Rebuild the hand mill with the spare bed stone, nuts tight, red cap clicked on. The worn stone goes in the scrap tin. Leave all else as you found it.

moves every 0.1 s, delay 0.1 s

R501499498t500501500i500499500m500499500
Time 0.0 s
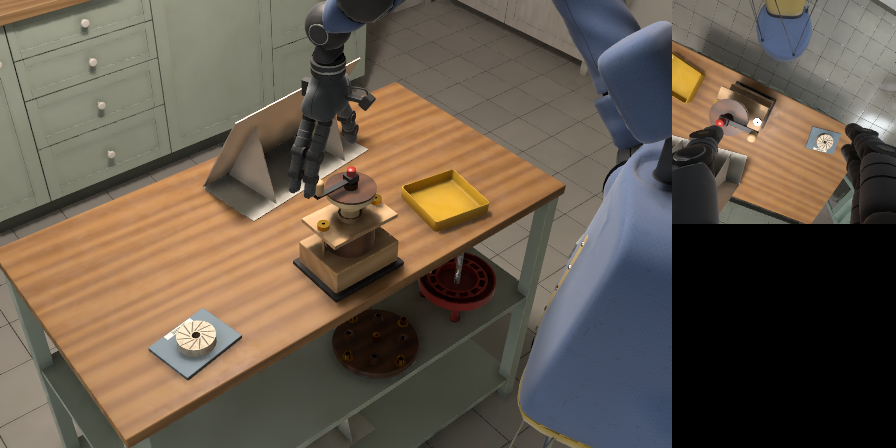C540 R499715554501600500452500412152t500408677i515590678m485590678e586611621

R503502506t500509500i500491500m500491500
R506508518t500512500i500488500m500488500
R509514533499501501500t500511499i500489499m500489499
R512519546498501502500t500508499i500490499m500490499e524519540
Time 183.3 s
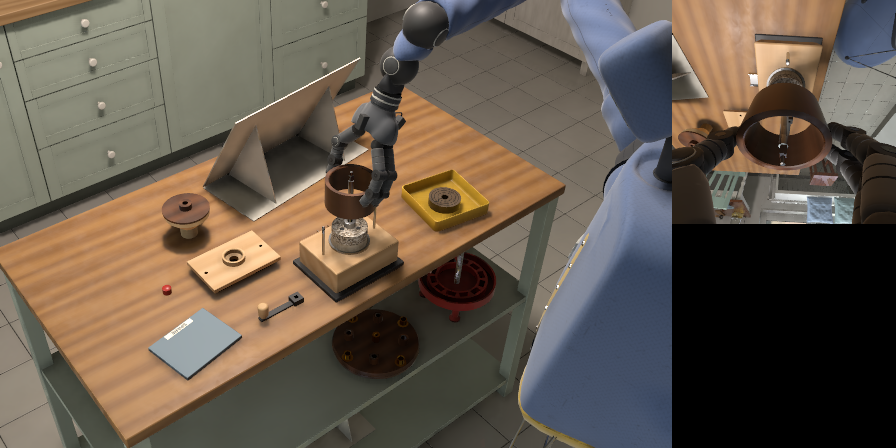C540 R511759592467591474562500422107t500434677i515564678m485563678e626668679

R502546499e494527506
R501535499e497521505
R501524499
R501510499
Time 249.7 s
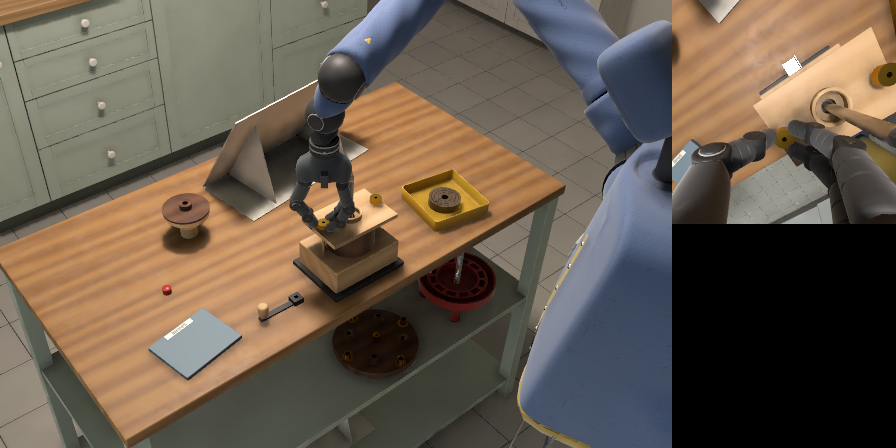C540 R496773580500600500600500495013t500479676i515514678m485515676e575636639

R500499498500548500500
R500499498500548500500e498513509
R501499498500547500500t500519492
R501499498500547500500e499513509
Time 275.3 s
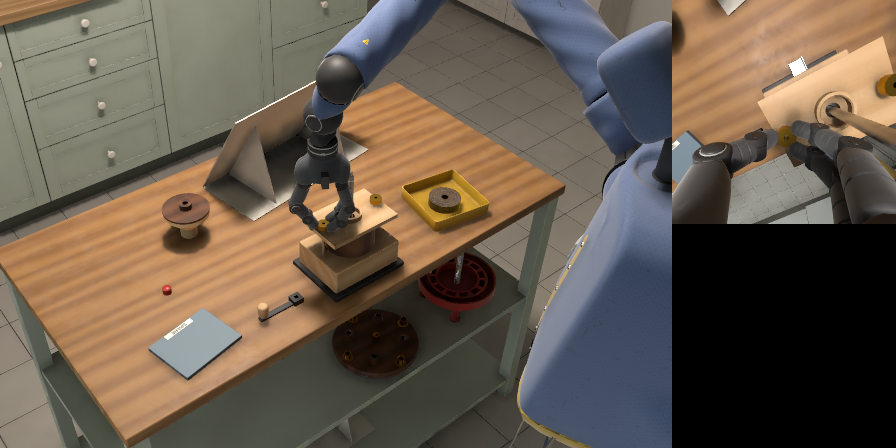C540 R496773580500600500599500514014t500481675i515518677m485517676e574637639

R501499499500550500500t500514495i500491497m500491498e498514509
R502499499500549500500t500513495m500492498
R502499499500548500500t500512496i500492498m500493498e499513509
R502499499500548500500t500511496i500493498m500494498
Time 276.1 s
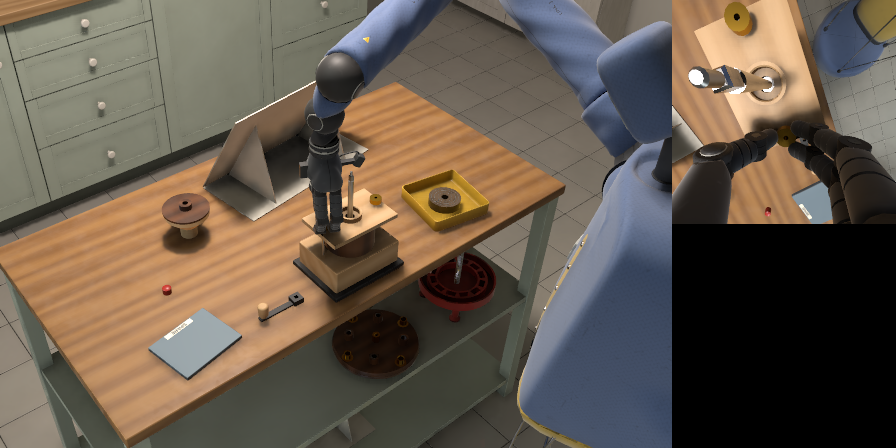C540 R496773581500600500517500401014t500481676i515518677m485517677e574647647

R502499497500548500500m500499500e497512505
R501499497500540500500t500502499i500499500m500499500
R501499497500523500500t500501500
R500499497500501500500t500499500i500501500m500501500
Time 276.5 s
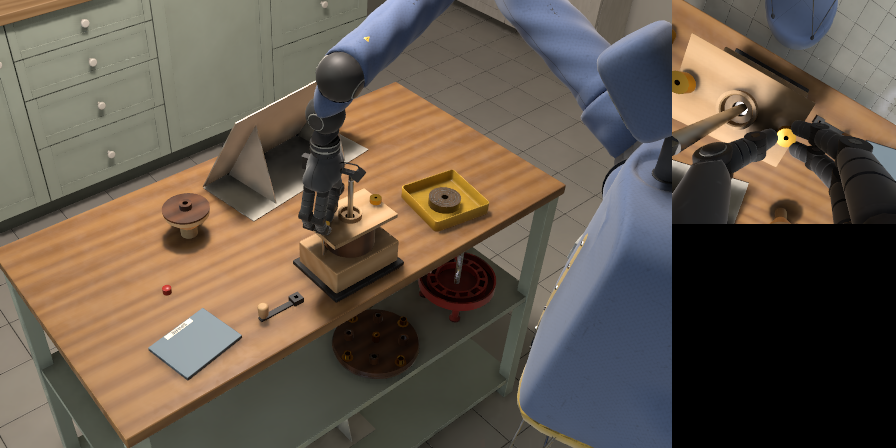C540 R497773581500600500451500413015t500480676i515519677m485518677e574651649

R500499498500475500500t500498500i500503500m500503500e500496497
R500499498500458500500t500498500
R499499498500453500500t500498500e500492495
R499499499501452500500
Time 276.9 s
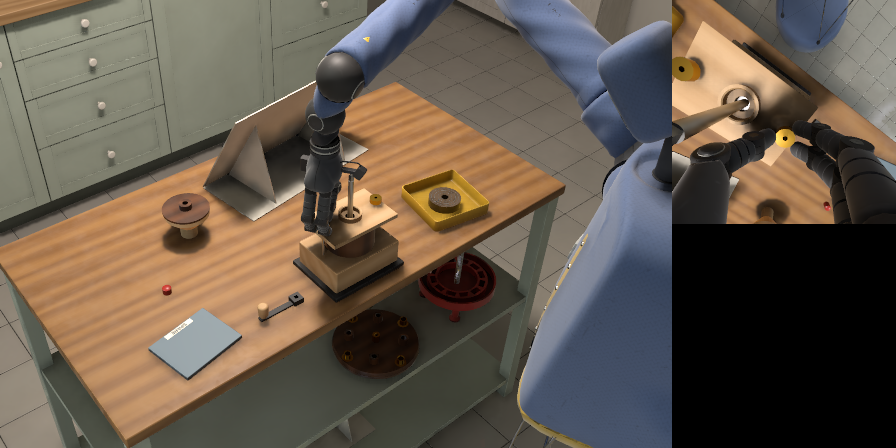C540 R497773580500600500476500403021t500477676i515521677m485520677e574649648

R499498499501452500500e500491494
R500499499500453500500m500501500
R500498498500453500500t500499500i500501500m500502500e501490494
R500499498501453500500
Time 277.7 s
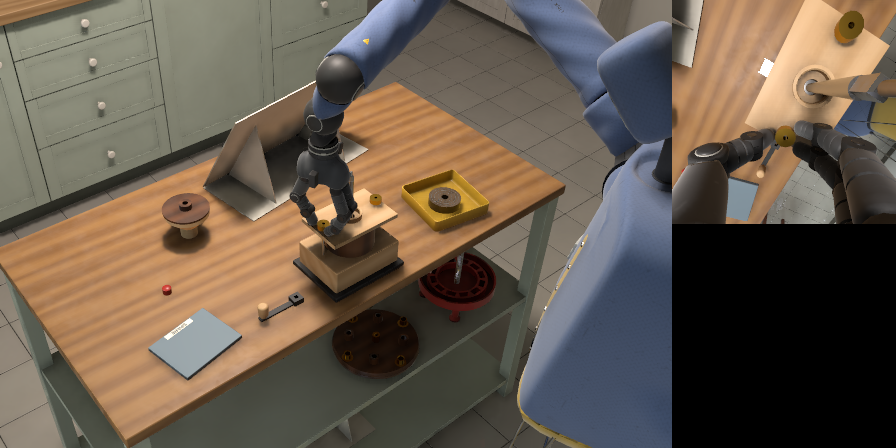C540 R496774580500600500593500464024t500476676i515522677m485523677e574640642

R501498497500459500500t500502500i500500501m500500501e500490492
R501499498501476500500t500507498i500495499m500495499
R500499499500499500500t500513495i500490497m500490497
R500499500500526500500t500518492i500486495m500486495
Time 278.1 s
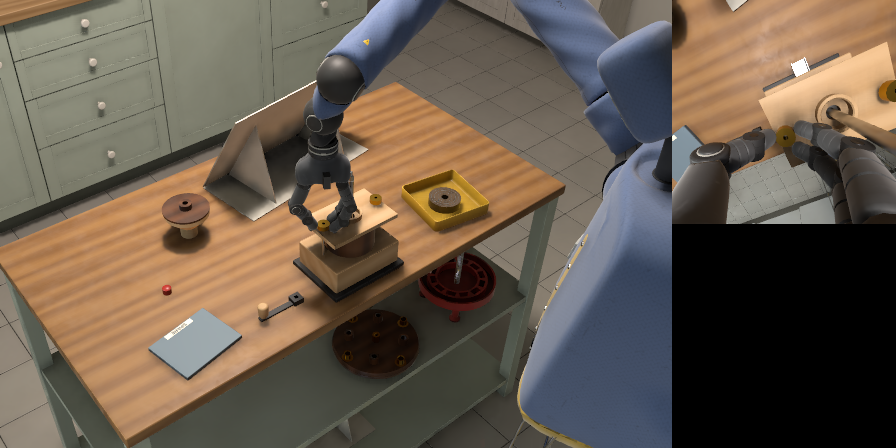C540 R496773580500600500598500522020t500479676i515521678m485521678e574635638

R501499500500543500500t500513495i500490496m500492497e500513511
R501499500500549501500t500516494i500487496m500490497
R502499499500550500500t500517493m500489496e499514510
R502499499500549500500
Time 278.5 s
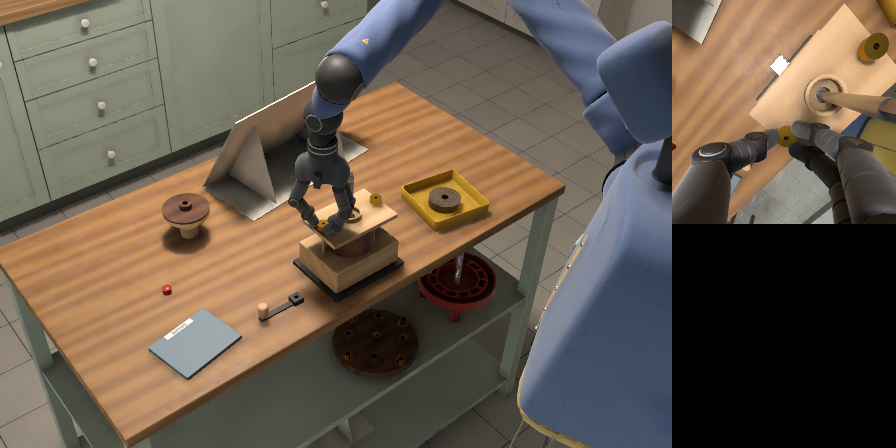C540 R496773580500600500595500469013t500482675i515518677m485517676e574640641

R502499499500548500500t500516494m500490497e499513509
R502499499500548500500t500515494i500489496m500491497
R502499498500548500500t500513495i500491497m500492498e498513508
R502500498500547500500t500512496i500492497m500493498
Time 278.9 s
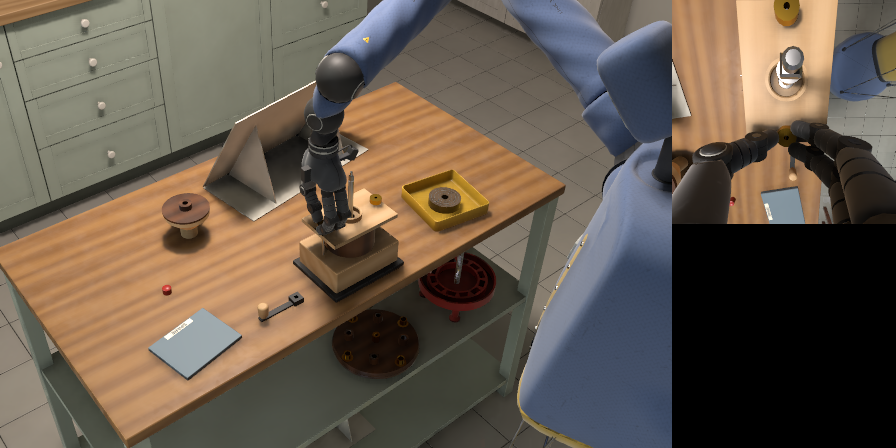C540 R496773581500600500550500413013t500482675i515518677m485516677e574644645

R502500498499547500500t500510496i500493497m500494498e499513507
R502499498499548500500t500510496i500494498m500495498
R502500497500548500500t500509497m500496498
R502500497500540500500t500505498i500497499m500498499e498510505
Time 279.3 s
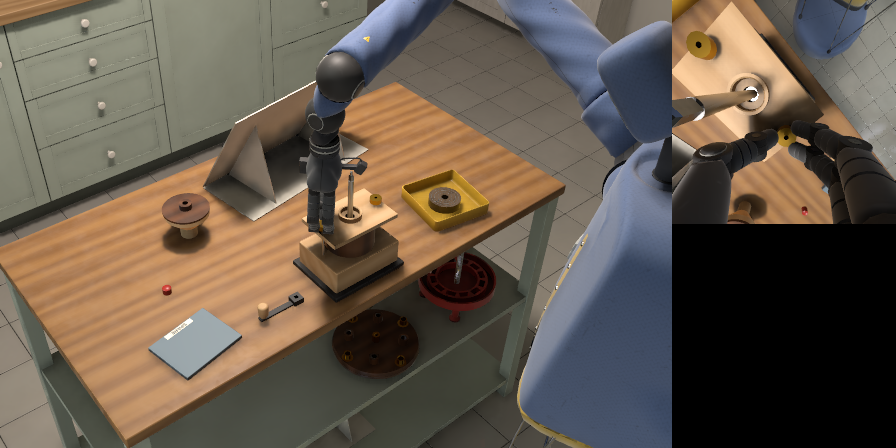C540 R496773581499600500481500402014t500481675i515518677m485517677e574649648

R501499497500523500500t500501500i500499500m500499500
R501499497500501500500t500499500i500501500m500501500
R500500497500475499500t500497500i500502500m500502500
R500500498500458499500i500503500e500494496
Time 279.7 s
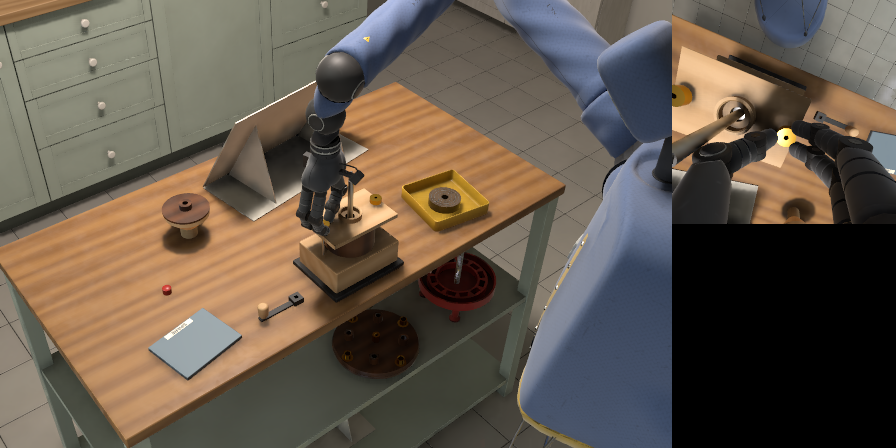C540 R497773581500600500448500415016t500480676i515519677m485518677e574651649

R499499498500452500500i500502500
R499498499500452500500m500501500e502490495
R500498498500453500500
R500498498500453500500
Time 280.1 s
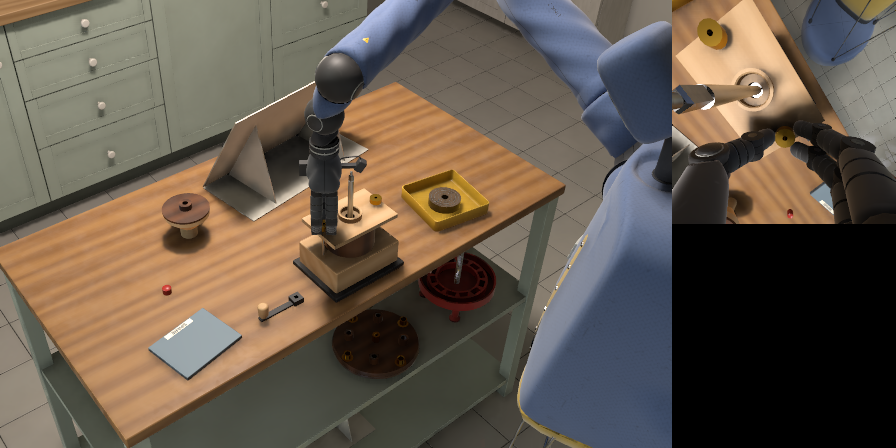C540 R496774580500600500512500401021t500477676i515521677m485520677e574647646

R499498498500452500500m500501500e500490494
R499499498501452500500
R500499498501452500500e500489492
R500499498500451500500
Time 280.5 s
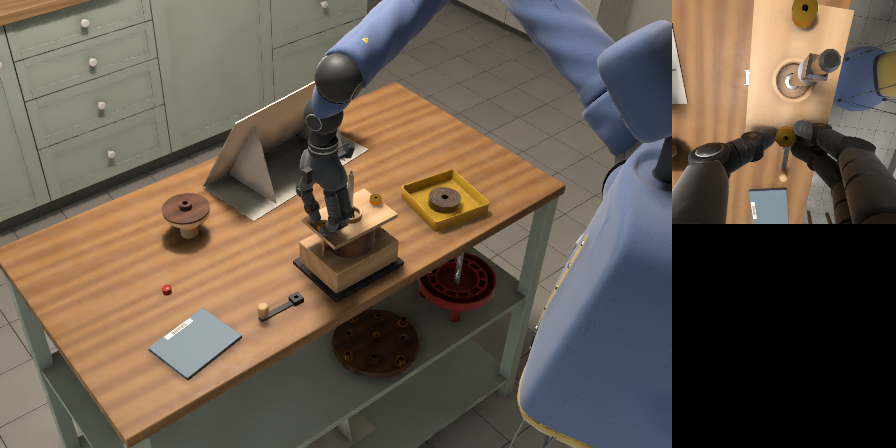C540 R496773580500600500575500433021t500477676i515521677m485521677e574642643

R500498498500451500500t500501500i500499500e502490494
R501498498500451500500t500509497i500493498m500494498
R501498497500458500500t500503501i500497501m500497501e500491493
R501499498500475500500t500497501i500502501
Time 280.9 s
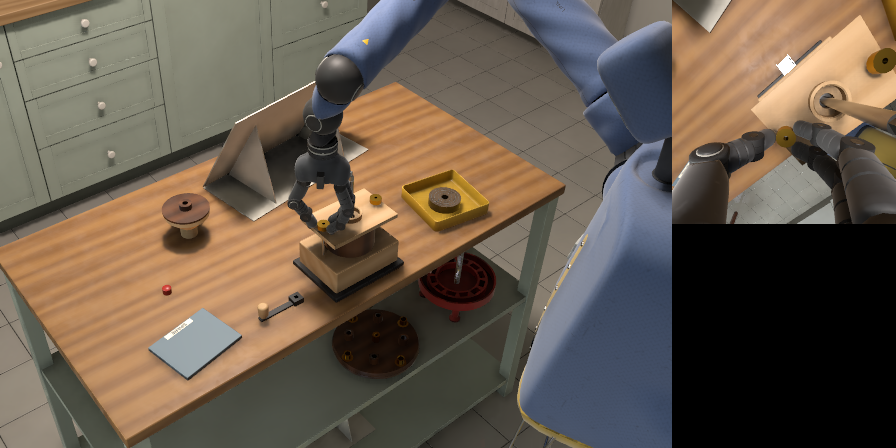C540 R496773580500600500600500501019t500479675i515520677m485520677e574637639

R501499499500490501500t500502499i500498499m500501500
R500499499500497501500t500511495i500492496m500494497
R500499499t500517493i500488495m500490495
Rm500490496
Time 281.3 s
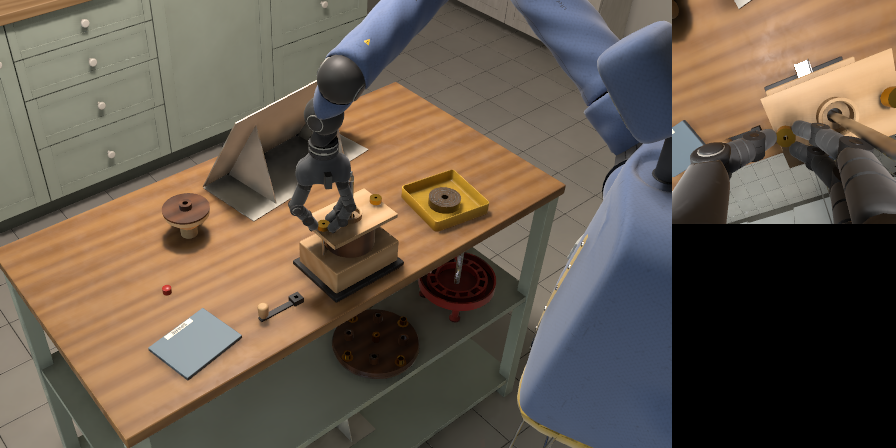C540 R496774580500600500597500525016t500480675i515519677m485518677e575636638

Ri500489497m500489497
R501498499500510500500t500515494i500488496m500489496
R501498499500529500500m500488496
R501499499500543500500t500517494i500487496e499511508
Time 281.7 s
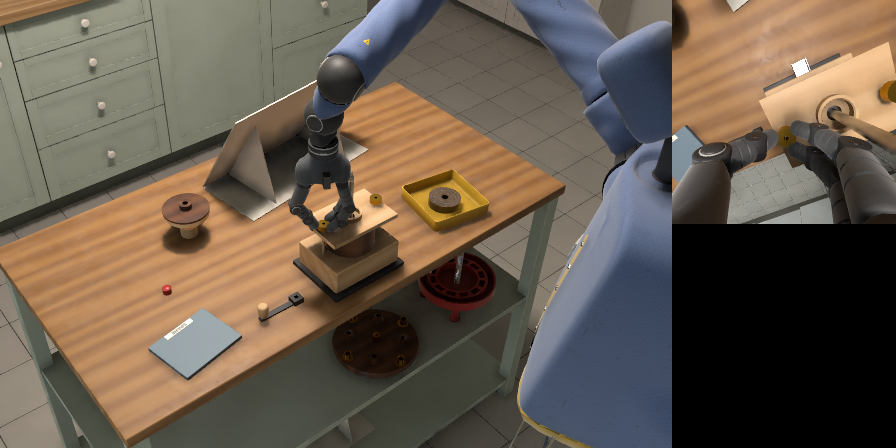C540 R496774580500600500599500513013t500481675i515517676m485517677e575636639

R502499499500548500500t500517493m500487495
R502499499500548500500
R502499499500548500500e498513509
R502499499500549500500
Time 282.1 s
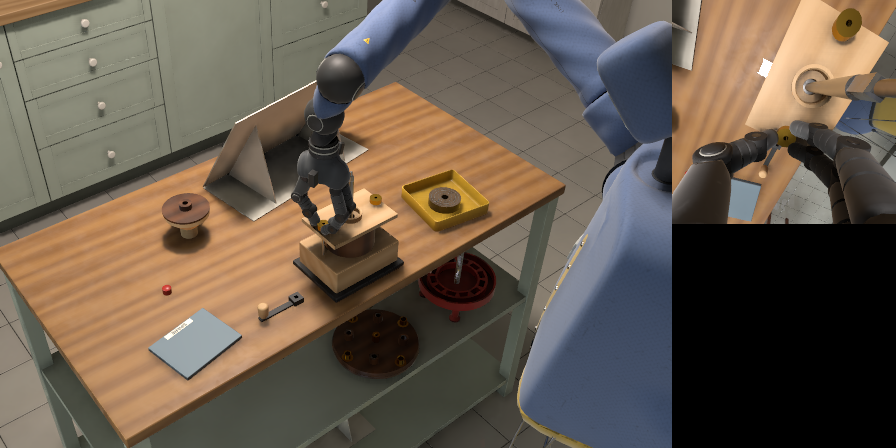C540 R496774580499600500584501445013t500481675i515517677m485516676e575641643

R502499499500549500500e499513508
R502499499499548500500
R502499498499548500500e499513508
R502499498499549500500
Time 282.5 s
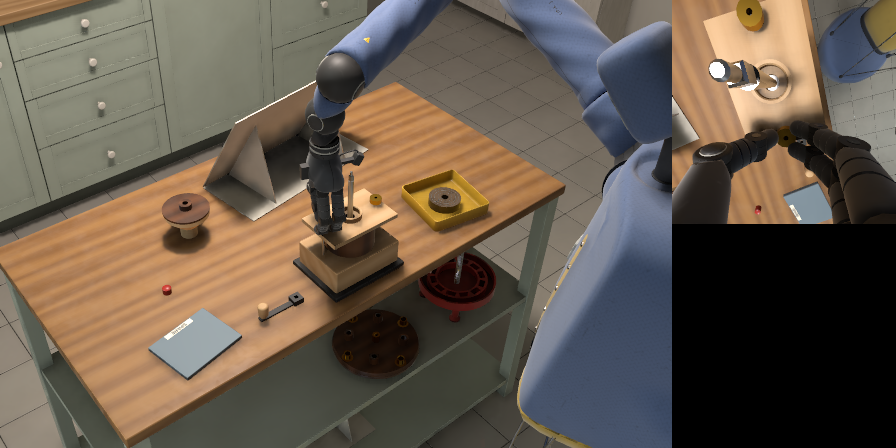C540 R496774581499600500526500403013t500481675i515517677m485516677e574646646

R502499498500549500500e498513507
R502499498500548500500
R502499497500542500500e499511506
R501499498499524500500
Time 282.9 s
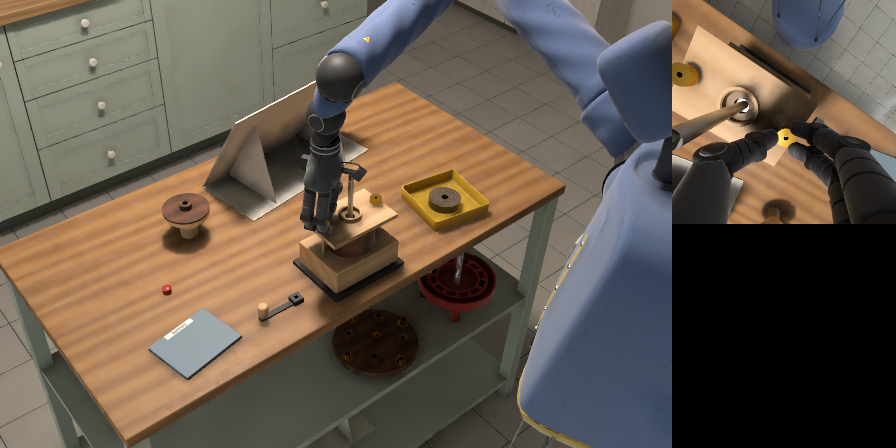C540 R497774581500600500456500410013t500481675i515517677m485516677e574651649

R501499498500508500500
hold
hold
R501499498500502500500t500512495i500492497m500492497
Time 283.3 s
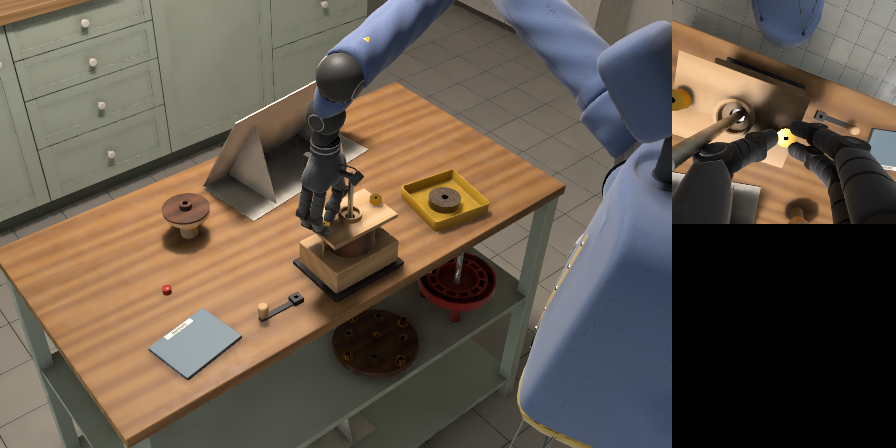C540 R497774581500600500443500418013t500481675i515517677m485516677e574652649

Rt500503499i500498499m500498499
R500499498500483500500t500499500i500501500m500501500
R500499498500462500500t500498500i500502500m500502500e500493496
R500499498500453500500t500497500i500502500m500503500
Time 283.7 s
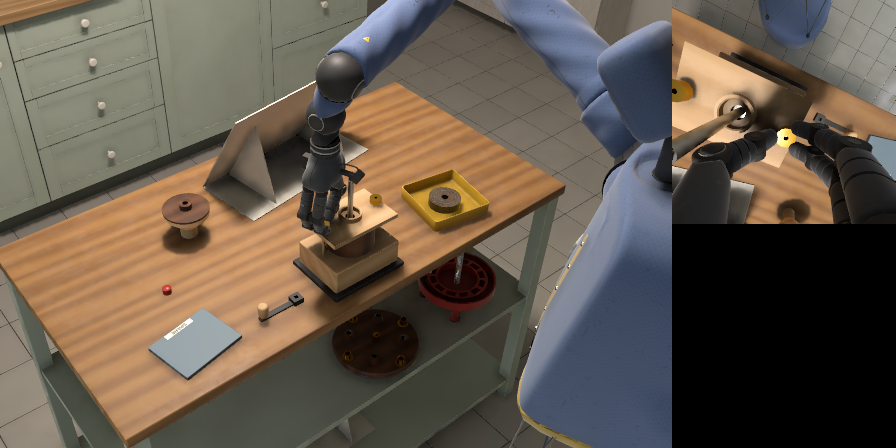C540 R497774581500600500457500410016t500480676i515518677m485518677e574652649

R500499498500451500500e500491494
R500499499501451500500
R499498498501452500500e500491493
R499498498500452500500
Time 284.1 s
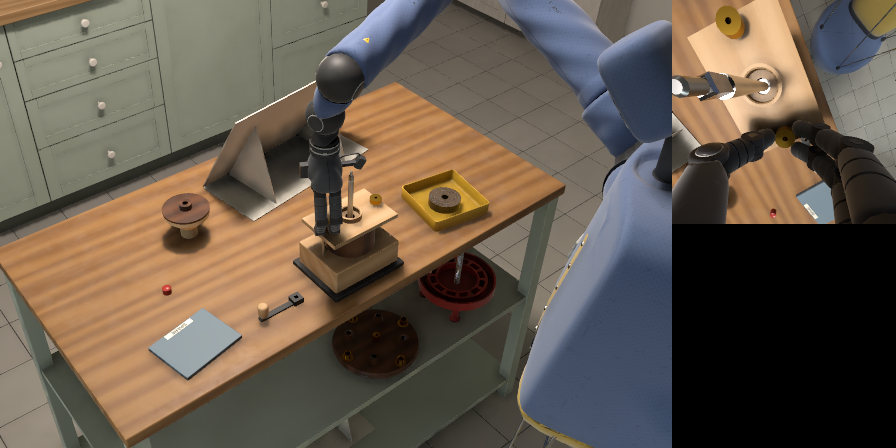C540 R496774581500600500528500404021t500477676i515520677m485520677e574647646

R499498498500451500500i500502500m500502500e501490494
R500499499501451500500
R500499497501452500500e499489492
R500499498500452500500t500502501i500498501m500498501
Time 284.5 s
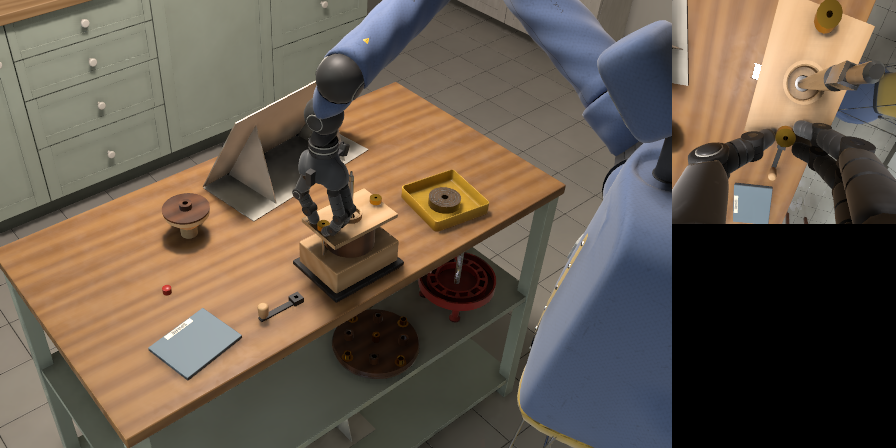C540 R496774580500600500585500448022t500477676i515522677m485522677e574642643

R500498498500451500500t500501500i500499500m500500501e501490493
R501499498500453500500t500500501i500500501
R501498497500466500500i500495500m500496500
R501499498500482500500
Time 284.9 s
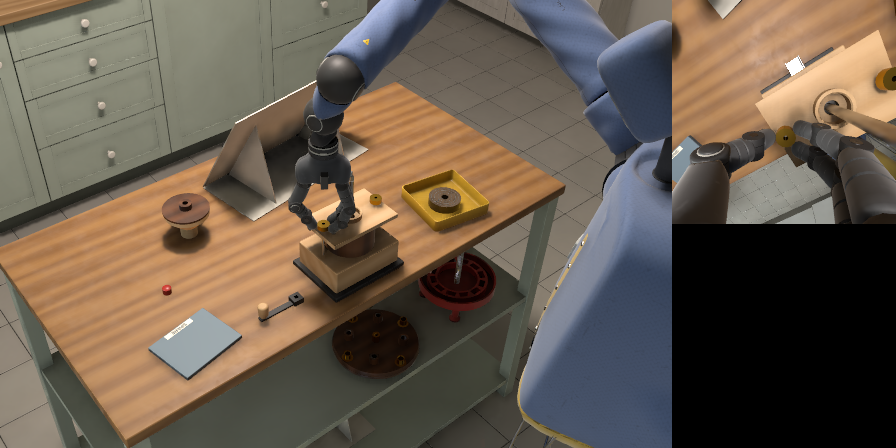C540 R496774580500600500599500515021t500477676i515521678m485521678e574637639

Ri500495500m500495500
Ri500500499m500496500
R500498499500500500500i500501500m500496501
Rt500504499i500496499m500498499
R500499498501501500500t500512496i500490497m500493497
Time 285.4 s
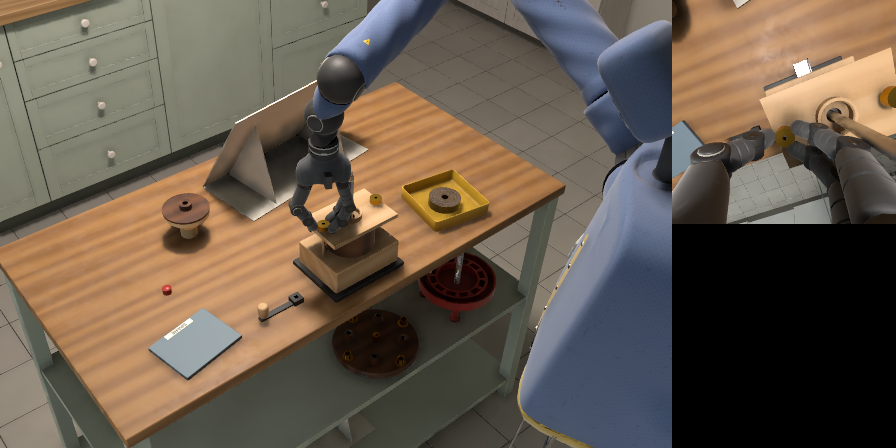C540 R496774580500600500597500524018t500477677i515518678m485517678e574636639

R500499498501517500500t500514495i500488496m500491496e499504502
R500499499500536501500t500514494i500488495m500489495
R500499500500547501500t500515494i500487495m500488495e500513510
R501499500500550500500t500516493i500485494m500486494
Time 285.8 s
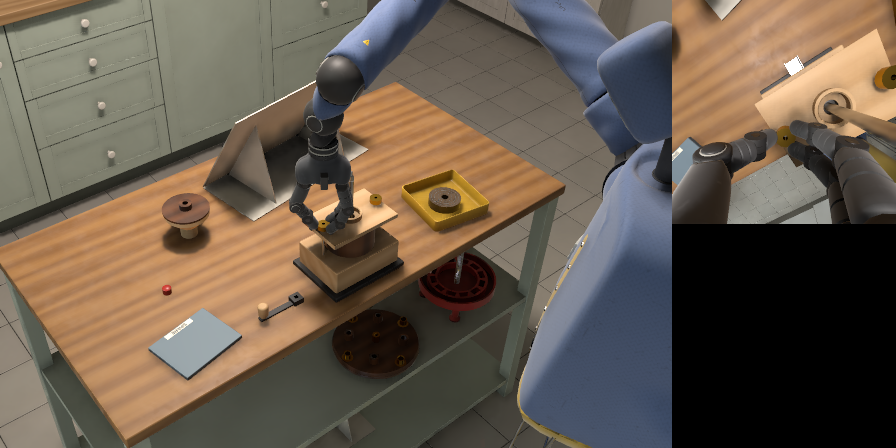C540 R496774580500600500600500499013t500480676i515516678m485516678e574638640

R501498499500550500500t500519492i500484494m500485494e499513509
R501498499500549500500
R501499499500538500500
R501498499500519500500e500505504
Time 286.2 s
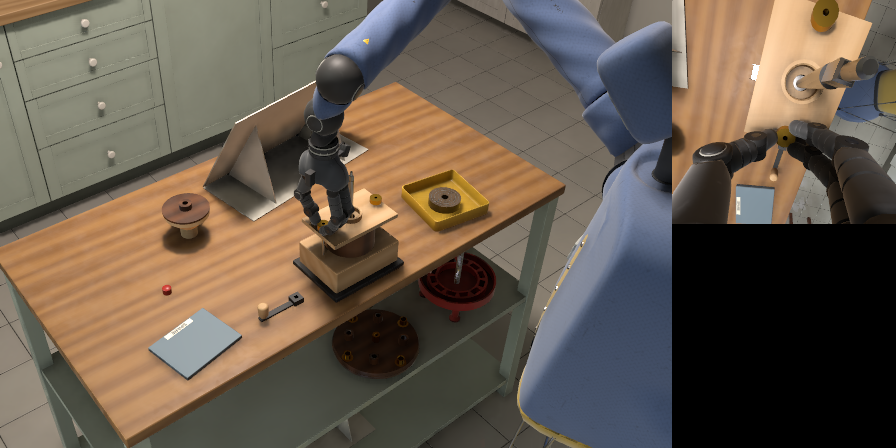C540 R496774580500600500579500438013t500480676i515516678m485515678e574643644

Rt500517493i500486495m500487495
Rt500519492i500485494m500485494
hold
R501499499500511500500
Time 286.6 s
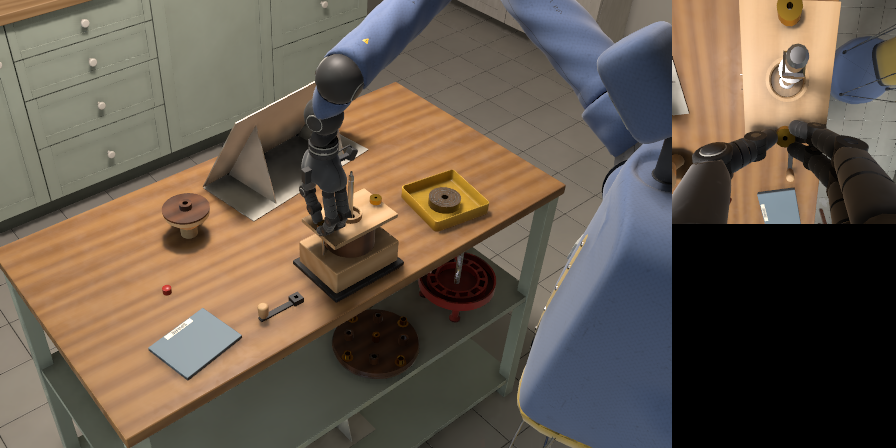C540 R496774580500600500560500420013t500480676i515515678m485515678e574644644

R501499499500531500500
R501499500500545500500e499512508
R501499499500548501500t500517492i500486494m500487494
R501498499500542501500t500519492i500485494m500485494e500510507
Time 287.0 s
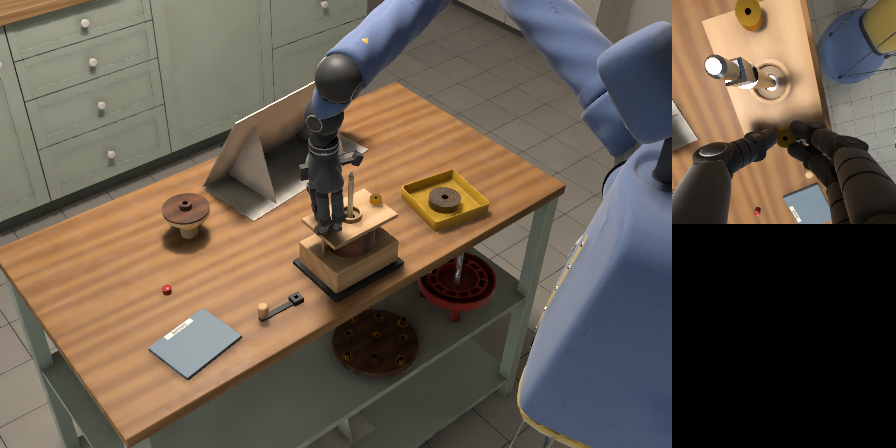C540 R496774581500600500526500403013t500480676i515515678m485516678e574647646

R501499499500524500500
R500499499500508500500
R500498499500502500500
hold
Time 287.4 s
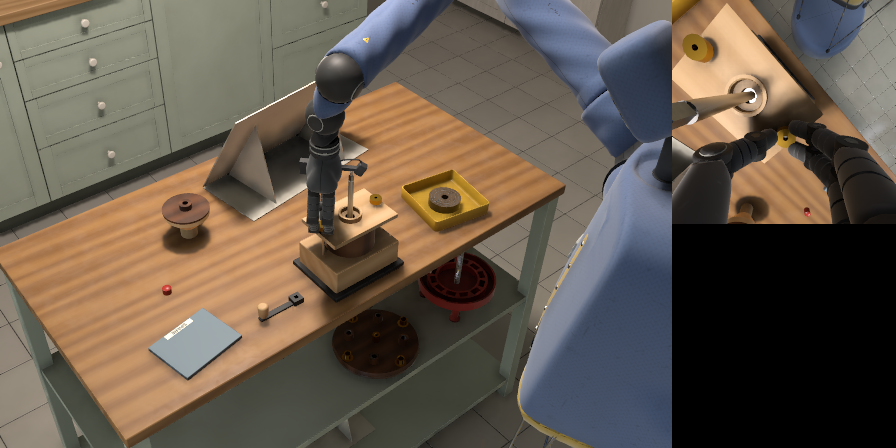C540 R496774581500600500487500401013t500480676i515515678m485516678e574649648

Rt500512495i500490496m500489496
Rt500503499i500498499m500497499
R500497499t500499500i500501500m500501500
Rt500498500i500502500m500502500
R500497498t500497500i500503500m500503500
R500497498t500496500i500504500m500503500
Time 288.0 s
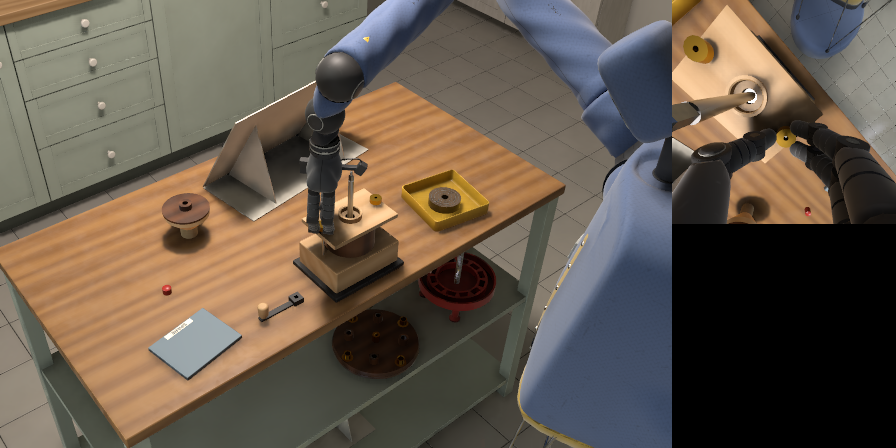C540 R497773581500600500487500401017t500478676i515518678m485519678e574649648

R500493498500499500500t500495500i500506500m500505500
R501480499500497500500t500497500i500507500
R502464500500491500500i500505500
R506450503501478500500i500502500m500502500e522469494
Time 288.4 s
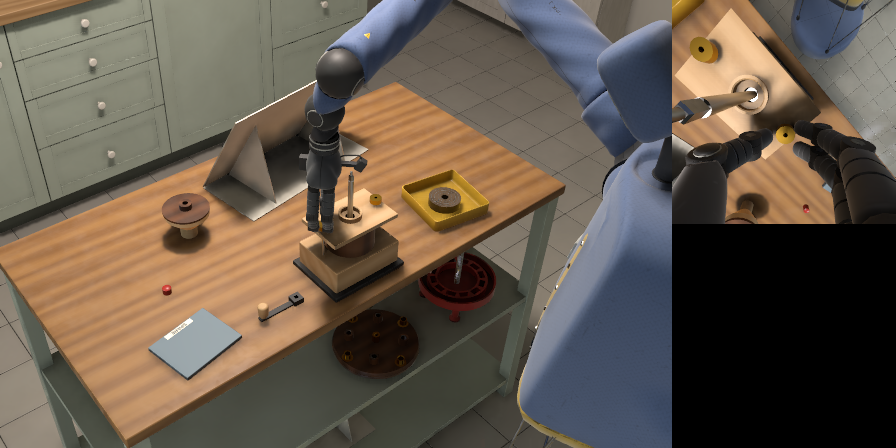C540 R496770581500600500489500401028t500474676i515524678m485524678e576647648

R511443506501467500500e530463493
R517445510500461499500e535466497
R521453515500459499500e537472501
R525462520501459499500e539478505
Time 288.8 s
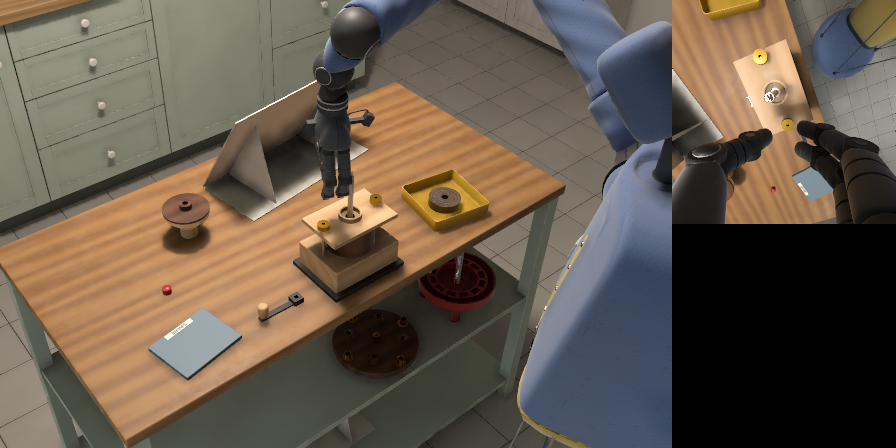C540 R501747584499600500532500405030t500473676i515526678m485526679e588632646

R529473522501459499500e540485508
R532489524501458499500e539493513
R533506524501458499500e534502517
R528524521500459499500e524510519
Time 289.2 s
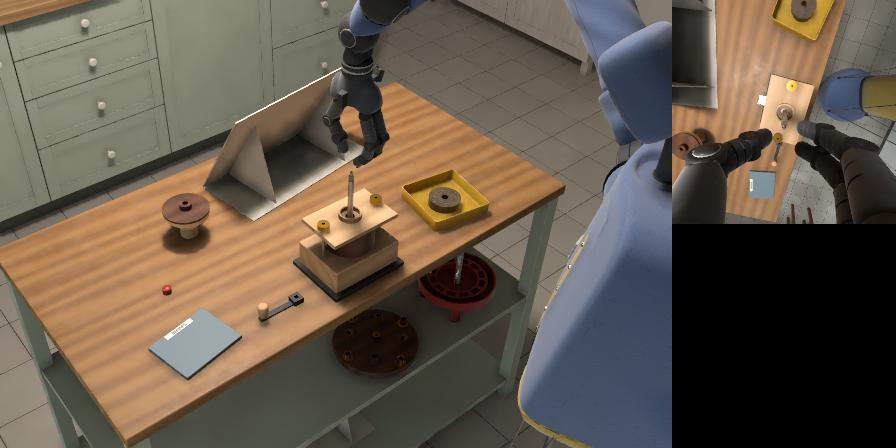C540 R513736594499600500581501442030t500473676i515526678m485526679e606625649

R522538516500459499500e512517518
R515549510501460500500e499521516
R510551506501465500500e491523513
R505543502501474500500e489520510
